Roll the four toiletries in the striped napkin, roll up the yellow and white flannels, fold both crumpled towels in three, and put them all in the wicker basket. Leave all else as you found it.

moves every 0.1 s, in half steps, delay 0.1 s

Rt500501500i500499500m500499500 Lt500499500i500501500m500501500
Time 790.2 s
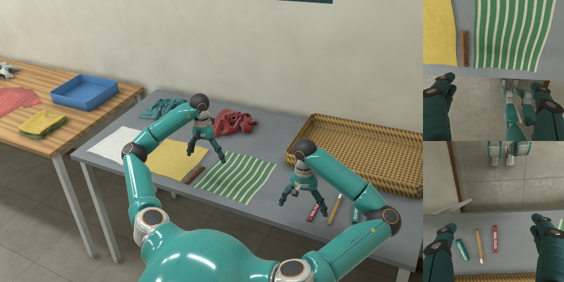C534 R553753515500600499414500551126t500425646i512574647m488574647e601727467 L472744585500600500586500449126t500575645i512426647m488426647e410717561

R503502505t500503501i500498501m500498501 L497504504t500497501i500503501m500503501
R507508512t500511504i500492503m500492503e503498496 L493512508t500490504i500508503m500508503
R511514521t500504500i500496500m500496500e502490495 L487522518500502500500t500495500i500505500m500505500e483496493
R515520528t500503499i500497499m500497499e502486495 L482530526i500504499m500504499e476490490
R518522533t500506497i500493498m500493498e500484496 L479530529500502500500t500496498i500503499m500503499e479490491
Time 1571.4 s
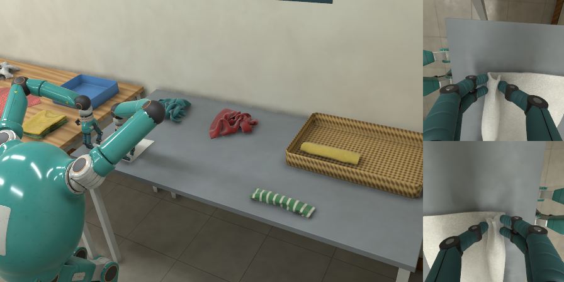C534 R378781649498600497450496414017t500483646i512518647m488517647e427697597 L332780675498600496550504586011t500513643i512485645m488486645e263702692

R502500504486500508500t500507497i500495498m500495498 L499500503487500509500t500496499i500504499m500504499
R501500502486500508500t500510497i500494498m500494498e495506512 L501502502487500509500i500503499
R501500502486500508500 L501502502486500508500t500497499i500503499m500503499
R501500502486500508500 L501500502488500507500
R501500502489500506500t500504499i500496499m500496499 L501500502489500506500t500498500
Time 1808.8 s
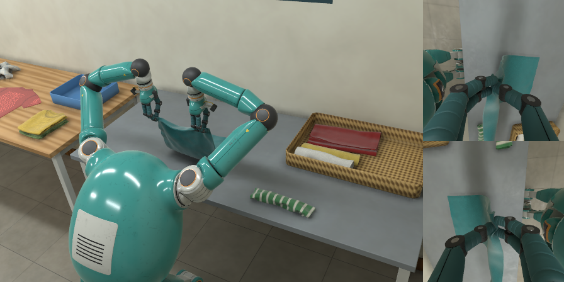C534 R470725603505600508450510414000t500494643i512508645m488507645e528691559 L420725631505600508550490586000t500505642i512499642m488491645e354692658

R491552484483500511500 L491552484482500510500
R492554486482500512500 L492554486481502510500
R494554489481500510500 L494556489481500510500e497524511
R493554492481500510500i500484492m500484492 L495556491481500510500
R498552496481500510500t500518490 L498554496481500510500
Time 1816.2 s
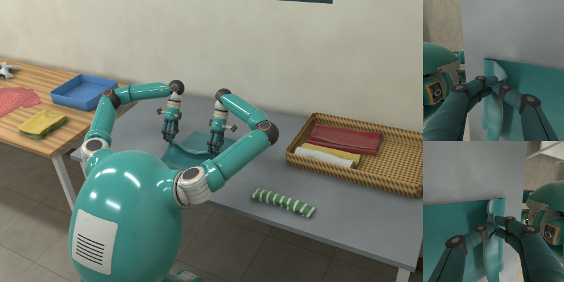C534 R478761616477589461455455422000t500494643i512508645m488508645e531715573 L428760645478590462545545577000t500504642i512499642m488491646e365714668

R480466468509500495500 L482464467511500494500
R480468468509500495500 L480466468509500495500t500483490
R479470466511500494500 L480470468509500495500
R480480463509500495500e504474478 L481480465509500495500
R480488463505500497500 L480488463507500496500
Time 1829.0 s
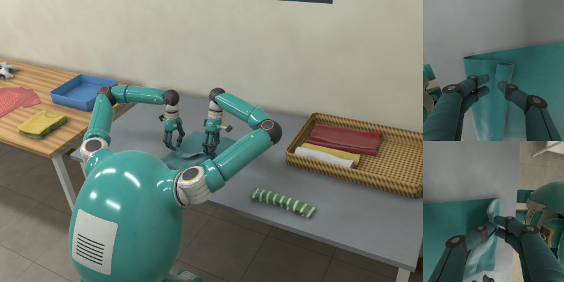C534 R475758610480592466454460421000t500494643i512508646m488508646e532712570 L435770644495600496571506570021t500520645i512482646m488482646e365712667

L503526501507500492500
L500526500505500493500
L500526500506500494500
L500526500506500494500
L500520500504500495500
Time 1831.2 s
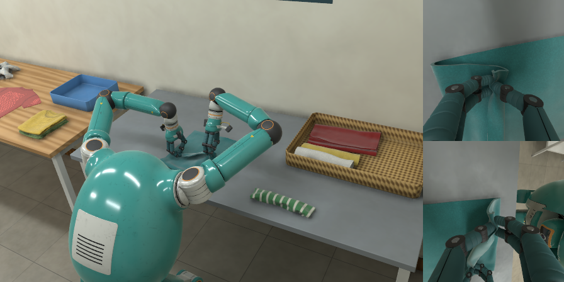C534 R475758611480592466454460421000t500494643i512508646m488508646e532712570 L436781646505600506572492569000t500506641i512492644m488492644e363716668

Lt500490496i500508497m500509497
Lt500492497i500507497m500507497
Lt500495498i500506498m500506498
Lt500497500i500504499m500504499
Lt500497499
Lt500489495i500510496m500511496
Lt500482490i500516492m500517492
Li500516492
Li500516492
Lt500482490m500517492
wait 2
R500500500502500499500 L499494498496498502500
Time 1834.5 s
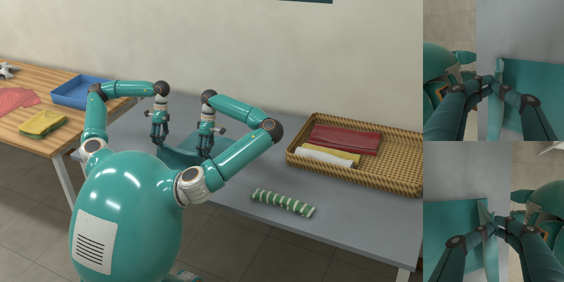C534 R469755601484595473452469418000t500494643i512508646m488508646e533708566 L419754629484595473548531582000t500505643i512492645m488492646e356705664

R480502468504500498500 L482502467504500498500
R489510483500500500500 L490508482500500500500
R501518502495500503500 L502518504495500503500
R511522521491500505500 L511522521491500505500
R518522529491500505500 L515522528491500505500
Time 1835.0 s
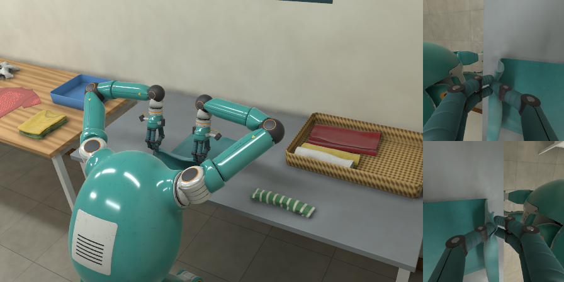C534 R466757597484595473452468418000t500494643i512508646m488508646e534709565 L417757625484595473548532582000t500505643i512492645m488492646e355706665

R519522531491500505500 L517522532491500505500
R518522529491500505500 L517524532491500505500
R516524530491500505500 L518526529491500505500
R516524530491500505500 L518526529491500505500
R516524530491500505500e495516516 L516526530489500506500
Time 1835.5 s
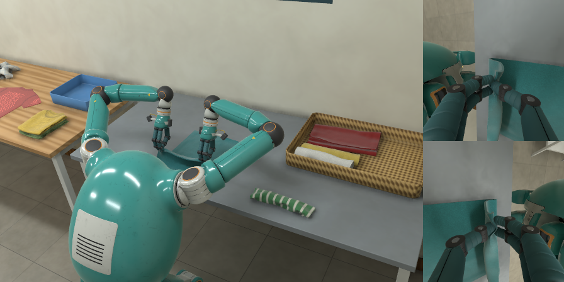C534 R471763604480591464454459421000t500494643i512508646m488508646e533715570 L421763633480591464546541579000t500505643i512492645m488492646e360712667

R516526530492500507500e493516517 L516526530491500505500
R518526529491500505500e493516517 L515526528491500505500
R517526527491500505500 L516526525492500507500
R513524525493500504500 L515524524494500506500
R511526521495500503500 L511526521495500503500
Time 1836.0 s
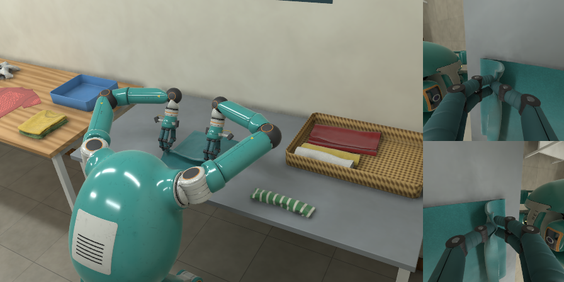C534 R475770612475587457456450425000t500494643i512508646m488508646e531720575 L426770640475586456544550575000t500505643i512492645m488492646e366718668

R511522521495500503500 L510522519495500503500
R510522519495500503500 L510524519495500503500
R510524519496500505500 L512524518495500503500
R512524518495500503500 L510524518495500503500
R510520515496500502500 L509518516496500502500
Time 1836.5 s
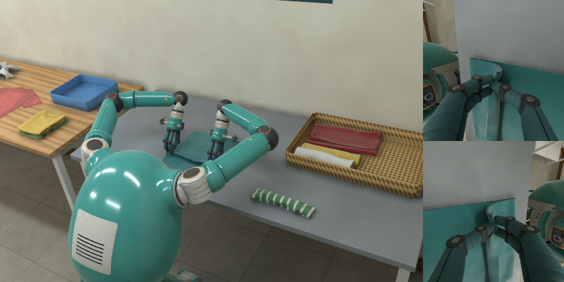C534 R478777617472583452458445428000t500494643i512508646m488508646e529725579 L429776645472583452542556572000t500505643i512492645m488492646e370723669

R506512511498500501500 L506514511498500501500
R503506505 L503508505
hold
L500500500500500500500
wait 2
R500498500505500497500 L501498502505500497500
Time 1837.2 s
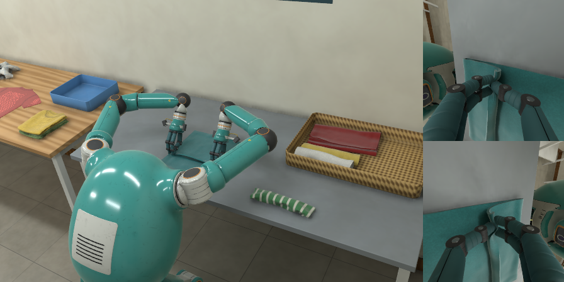C534 R479779619472582451458443429000t500494643i512508646m488508646e529727580 L430779647472582451541557571000t500505643i512492645m488492646e372724669

R498498501512500493500t500516491i500485493m500485493 L501496502514500492500t500485492i500514494m500515493
R498498501523500488500t500511494i500489495m500489495 L502496499523500488500t500490495i500510496m500511495
R500498500528500485500t500499500i500499499m500499499e515472474 L501496502528500485500t500502500i500501499m500501499
R503496501532500483500t500491503i500506501m500506501 L501496502531500481500t500510503i500494501m500494501e470468496
R502498504529500482500t500491503i500507501m500507501 L502496504531500481500t500511503i500493501
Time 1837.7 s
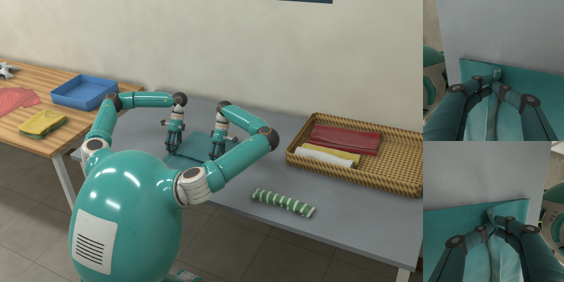C534 R480779620480592466454461420000t500492643i512509646m488509646e532721574 L430778648480592466546539579000t500506643i512492645m488491646e366719669

R503498505528500485500t500486502i500511500m500512500 L504496507528500485500t500516503i500488502m500488501
R505500509525500487500t500494500i500505500m500505500 L506498511525500487500t500506501i500495501m500495500
R509500513523500488500t500491500i500509500m500509500 L508502514523500488500t500509500i500491500m500491500
R510502518520500487500t500497500i500504500m500504500 L509502516520500487500t500502500i500497500m500497500
R511502521517500489500t500495500i500505500m500505500 L510502519517500489500t500505500i500494500m500495500
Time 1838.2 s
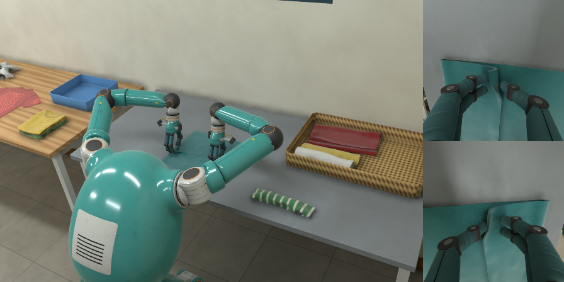C534 R481779623493599490450488414024t500479645i512520646m488520647e534718571 L432778651494599490550512586024t500521646i512481647m488481647e361715668

R511502521516500491500i500503500m500503500 L512500523516500491500m500497500
R514502522518500490500 L512502523518500490500m500497500
R513502520518500490500 L513502520518500490500
R511502521516500491500e502492495 L511502521516500491500
R512502523516500491500t500499500i500501500m500501500 L512500523516500491500i500499500m500499500
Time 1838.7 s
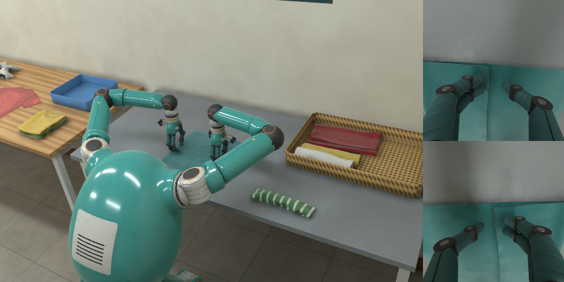C534 R485779629503600505450506414031t500475645i512524646m488524647e534717569 L436779657503600505550494586032t500525646i512476647m488476647e360715668

R514498522517500489500 L512498523518500490500
R513496520516502491500 L512496523516500491500
R512488523 L512488523
R512482523500500500500 L512482523500500500500
R511482521496498502500 L512482518496500502500
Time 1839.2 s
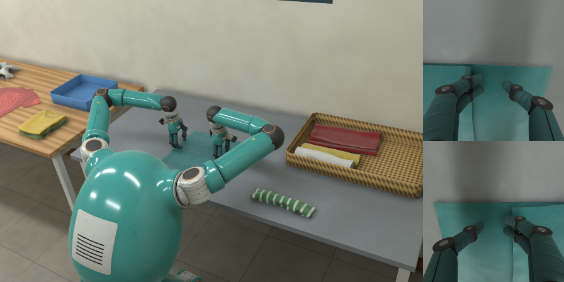C534 R489778635509598516450519415033t500474645i512524647m488524647e534716570 L439777664509598516550481585032t500525646i512475647m488476647e360714668

R508486514496500502500 L508488514496500502500
R504492507498500501500 L504492507
hold
hold
hold
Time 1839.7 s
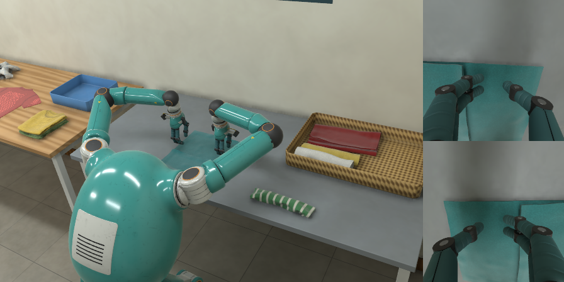C534 R490775638508599514451516415033t500474645i512524647m488524647e533716570 L440774666508599514550484585032t500525646i512475647m488476647e361713667

R509500513496500502500 L509500513496500502500
R521498527495500503500t500501500i500499500m500499500 L519500531495500503500i500501500m500501500
R533498544491500505500 L528500551491500505500
R541498555489500506500e480504531 L533498562489500506500
R544498560489500506500e476504536 L537498569489500506500e554508498
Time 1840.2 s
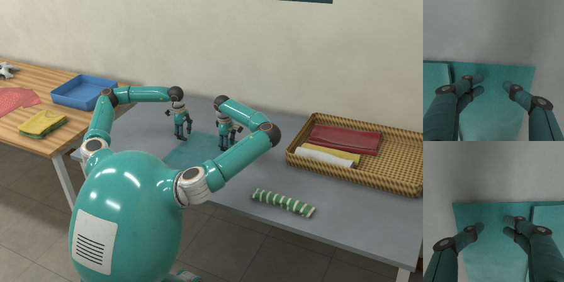C534 R497775646504600508450509414032t500475645i512524646m488524647e530717575 L446774676505600508550491586032t500525646i512476647m488476647e368715668

R544498560491500505500e472510540 L537500569489500506500t500499500i500501500e559506495
R541502555491500505500t500501500e469514544 L534504563491500505500
R537512548491500505500e469514540 L530512556491498505500
R525520534e477512529 L521520539
R515524519 L511524521
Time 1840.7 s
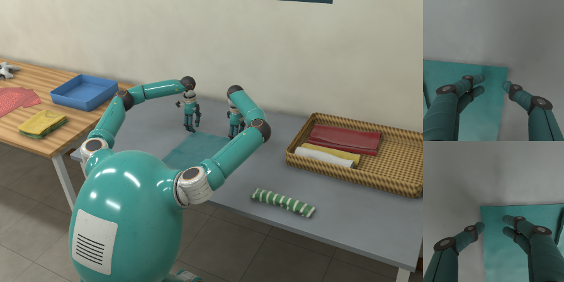C534 R506777659500600499450499413030t500476645i512524646m488524647e523720586 L455777690500600499550501587030t500524646i512477647m488477647e384719666

R506526511 L506526511
R504528507 L504528507
R503524505500500500500 L503524505
R502518504 L502518504
L501508502
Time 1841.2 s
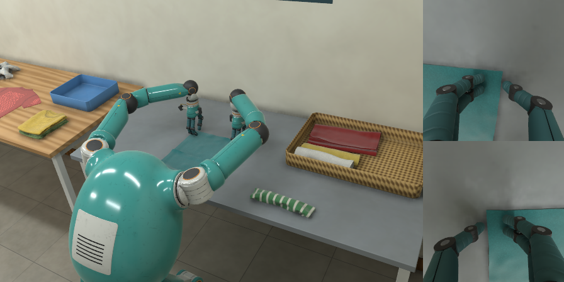C534 R508783661500600500450500413030t500476645i512524646m488524647e522724587 L456783692500600500550500587030t500524646i512477647m488477647e385722666

R501504502i500499500
R501504502m500499500 L501506502
hold
Ri500500501m500499500 Lt500498500i500503500m500503500
R501504502t500504499i500497499m500497499 Lt500495498i500504499m500503499
R501506502t500503500i500497500m500497500 L501506502t500496500i500504500m500503500
Rt500505499i500496499m500496499 Lt500495498i500503499m500504499
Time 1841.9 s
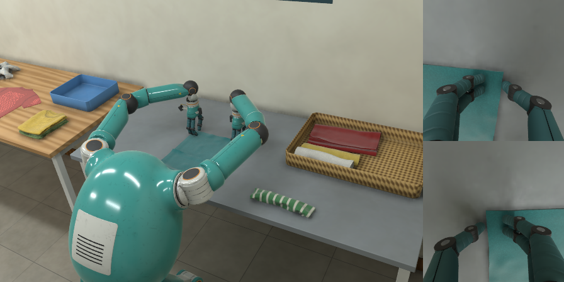C534 R507784661500600500450500413026t500478645i512522646m488522646e522724587 L456783692500600499550500587025t500520645i512479646m488478646e385722666

Rt500512496i500490498m500490498 L501506502t500488495i500509497m500510497
Rt500502500i500499500m500499500 Lt500479491i500516494m500517494
Rt500507498i500495499m500495499 L501506502t500483493m500514495
R500506500t500509497i500493498m500492498 Lt500491497i500508498m500508498
Rt500506498i500495499m500495499 L500504500t500498500i500504500m500503500
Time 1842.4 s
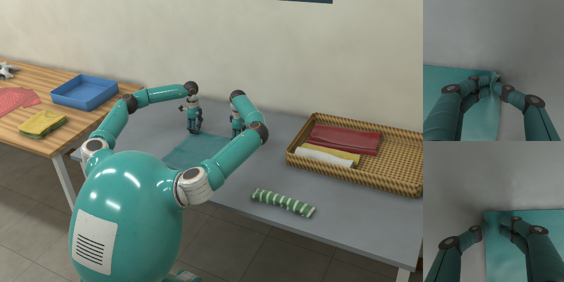C534 R507784661500600500450500413010t500488643i512516644m488515645e522724587 L456783692500600500550500587001t500507640i512488643m488489643e385723666

R503506501t500501500i500498500m500498500 L500506500t500501502i500501501m500501501
Rt500497502i500501501m500501501 Lt500503502i500500501m500499501
R503506501t500496503i500502502m500502502 Lt500503503i500499502m500498502
Rt500496502i500503502 L501508502t500503502i500498502
Rm500502502 Lt500503502m500497502
R501508502t500498501
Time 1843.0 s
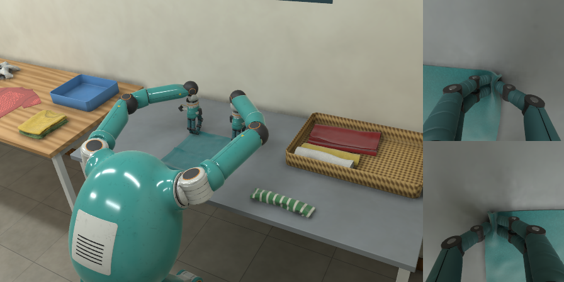C534 R507784661500600500450500413010t500486644i512513645m488513645e522724587 L456783692501600500550500587007t500512644i512489644m488489645e385723666

Rt500498501m500503501 Lt500502501i500497502
Rt500498501i500504502 Lt500502501m500497502
Rt500498501i500503503m500503502 L500508500t500503501
Rt500500501i500501503m500501502 Lt500500501i500499502m500499502
Rt500507498i500499500m500498500 Lt500494498i500501500m500501500
Rt500515494i500492497m500491497 Lt500487495i500505499m500505499
R502508499t500517492i500490496m500489496 L501508502t500486493i500507497m500507497
Rt500513494i500491497 Lt500488494i500508497m500508497
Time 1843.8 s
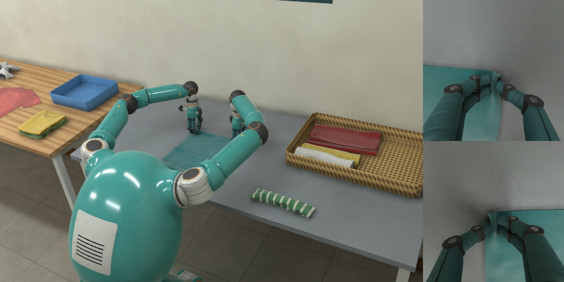C534 R507784661500600500450500413002t500491643i512510644m488510645e522724587 L456783692500600500550500587002t500510644i512490644m488490645e385723666

R503506501t500512494i500492497m500490496 Lt500485492i500510496m500510496
Rm500491497 Lt500483492i500511496m500511496
R501508502i500493498 Lt500483491
Rt500514493i500491497m500489496 L501508502t500481490i500513495m500513495
Rt500518490i500487495m500486494 Lt500480489i500514494m500514494
Rt500519490m500485494 Lt500480488i500515494
Lm500515494
Ri500487495
L501510502
Rt500519489
L501508502
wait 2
R503502501 L500502500
R500496500 L499496498t500479488
R499486498500502500500m500484493 L498488496500502500500
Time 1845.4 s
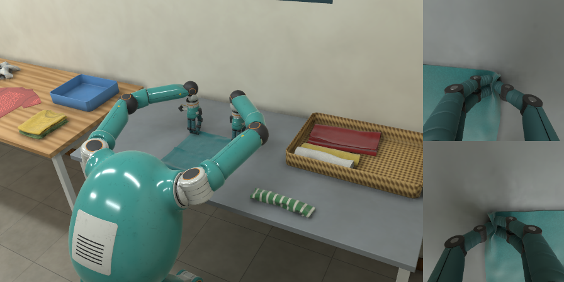C534 R507784661500600500450500413000t500492643i512509644m488510645e522724587 L456783692500600500550500587001t500509644i512491644m488491644e385723666

R497476495i500487494 L497478495
R496472493 L496472493
R493470490502500499500 L494470489501500502500
R490466485504500498500 L490466485503500501500
R488460482505500497500 L487458480505500497500
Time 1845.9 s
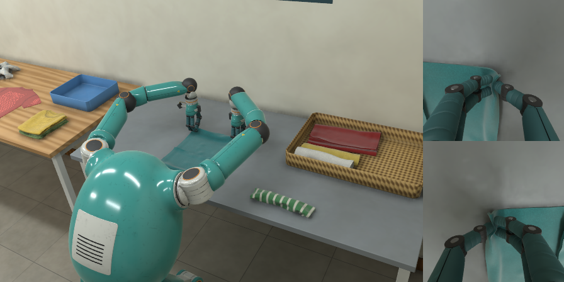C534 R506777659500600501449501414000t500492643i512508644m488509645e524721585 L455777690500600500551500586000t500509644i512491644m488491644e383718666

R486456478505500497500 L486456478505500497500
R485458476505500497500 L485458476505500497500
R484460475505500497500e512470475 L486460474505500497500
R482462471505500497500 L484462470505500497500
R479464466504500495500i500487494 L479464466504500495500
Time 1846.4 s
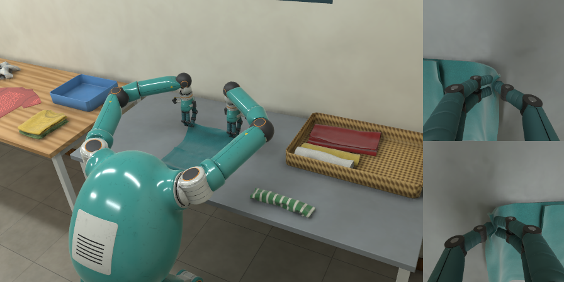C534 R502766653504600506449507414000t500492643i512508644m488509645e527714578 L451765684503600506551493586000t500509644i512491644m488491644e375712666

R477468462504500495500 L476468463504500495500
R476470461505500497500 L476470461507500496500
R475474459505500497500 L476472461507500496500
R474478457507500496500 L474476457505500497500
R472482456507500496500 L473480455505500497500e469480494
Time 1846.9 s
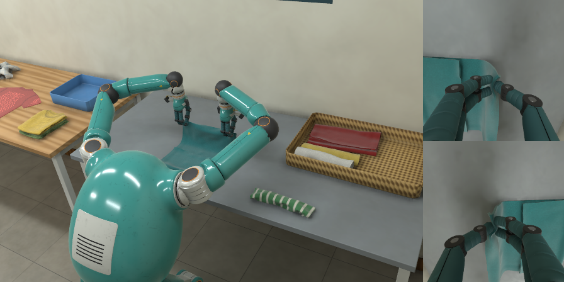C534 R496758643507599512450514415000t500492643i512508644m488509645e531709571 L444757674507599512550486585000t500509644i512491644m488491644e365707666

R471488454505500497500 L473486453505500497500e468478492
R473492453504500498500 L473494453504500498500
R473498453504500498500 L473500453504500498500
R471502454 L473500453504500498500
R472508456502500499500e503490485 L472506456
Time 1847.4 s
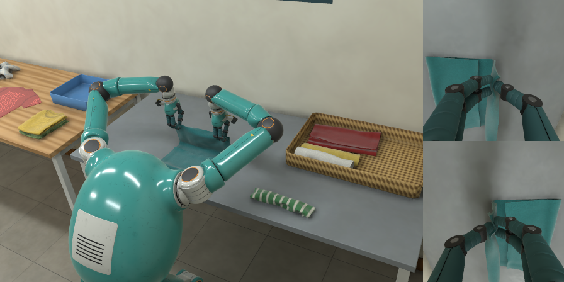C534 R488755631510598517450520416000t500492643i512508644m488509644e533707565 L437755661510598517550480585000t500509644i512491644m488492644e357703664

R473512458 L473512458500500500500
R475516459 L475516459
R476522461 L476520461
R478524464 L477524462
R479526466 L479526466
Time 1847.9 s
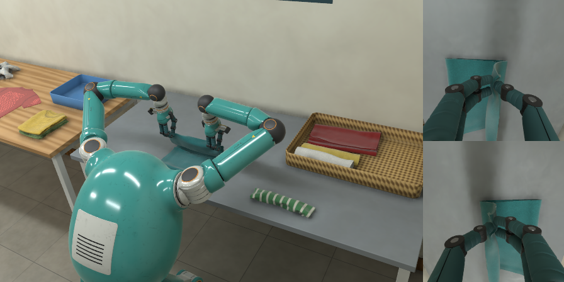C534 R481759620510598518450521416000t500492643i512508644m488509644e534706562 L430758650510598518549479584000t500509644i512491644m488492644e352704664

R481526469 L483528468
R483528473497500499500 L485528472
R487530475 L487528475498500501500
R486532478498500501500 L486530478e498504501
R487530480496500502500 L487530480496500502500e498504501
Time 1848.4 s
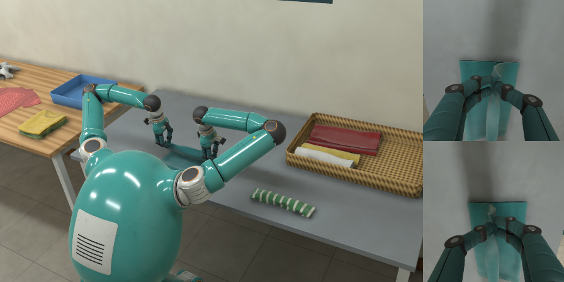C534 R477767612511598517450520416000t500492643i512508644m488509644e535709563 L425766642510598517550480585000t500509644i512491644m488492644e351706664

R490528481e503504501 L490528481
R491528484 L490528482
R492524486498500501500 L492524486
R493524488 L493524488498502501500
R494522489 L494524489
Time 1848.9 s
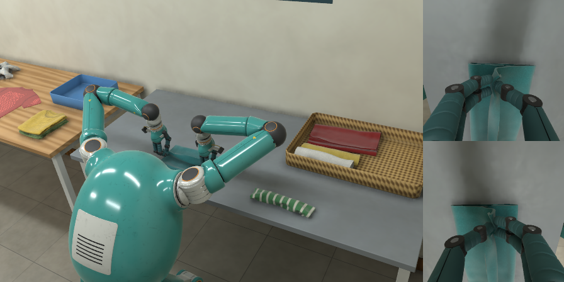C534 R474774607510598515450518415000t500492643i512508644m488509645e535711564 L422773638509598516550482585000t500509644i512491644m488492644e352708665

R495520491 L495520491498500501500
R497514495498500501500 L496514493
R499508498
hold
hold
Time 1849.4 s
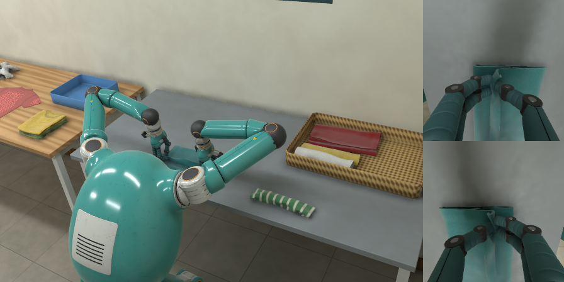C534 R473778606509599514450517415000t500492643i512508644m488509645e535713565 L421777636508599515550483585000t500509644i512491644m488492644e353710666

hold
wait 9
R499498498495500503500 L500500500495500503500
R499498498489498508500t500519490m500485494 L499500498488500507500t500480489m500514494
R498498496480498513500t500513493i500491497m500490496 L498500496479500511500t500485492i500510496m500510496
R497496495475500516500t500501499i500500501m500499500 L496498493475500516500t500498498i500501500m500501500
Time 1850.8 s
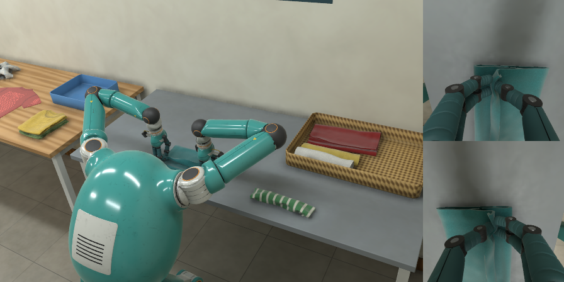C534 R473778605505599509450510414000t500493643i512508644m488509645e536713564 L421777636505600509551490586000t500509644i512491644m488491645e353710666

R495496491475500516500t500492502i500506502m500505501 L494498489475498516500t500506501i500494502m500494502
R492498486478498514500t500490502i500508502m500508502 L492500486477498512500t500509501i500492502m500492502
R490500481481498510500t500489503i500509502m500509502 L490500481481500510500t500510502i500491502m500490502
R487500480486500508500t500493501i500506501m500506501 L489500479486500508500t500506501i500494501m500494501
R487500480488500507500t500497500i500503500 L489500479488500507500i500497500m500497500
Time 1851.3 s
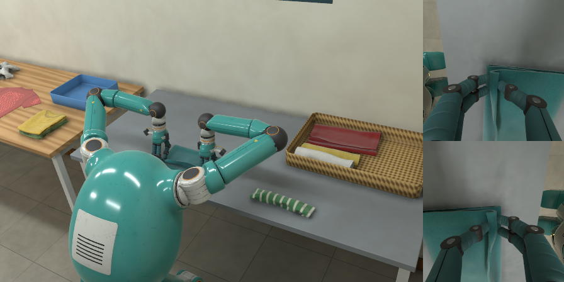C534 R470777601493599488451486414017t500482646i512516647m488517647e536716564 L419777631493599488550514586018t500518646i512483647m488483647e354713667

R488502477489500506500e500498500 L488502477489500506500e499494498
R489500479491500505500i500501500 L488500477491500505500e499494498
R488498477491500505500 L489498479491500505500
R489496479489500506500 L487496480489500506500
R490492482491500505500t500498500i500502500m500502500 L489492483491500505500t500502500i500498500m500497500
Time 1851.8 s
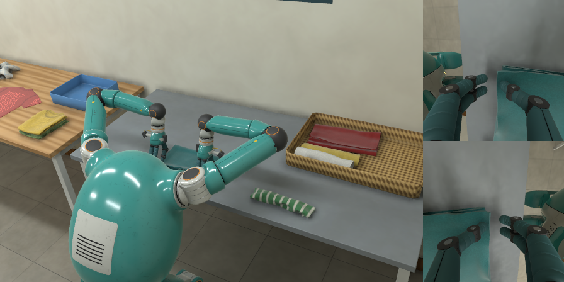C534 R467777595488597479451476416021t500481645i512518647m488518647e536716564 L415776625488597479549525584021t500519646i512482646m488482647e353712667

R496480493502500499500 L496480493502500499500
R503466505512500493500t500496500i500504500m500504500 L505466504512500493500t500504500i500496500m500496500
R507460512518500490500 L507460512518500490500
R510464519518500490500t500496500i500504500m500504500 L510464519518500490500t500504500i500496500m500497500
R518478538511500494500t500497500i500503500m500503500 L524476535511500494500t500503500i500497500m500497500
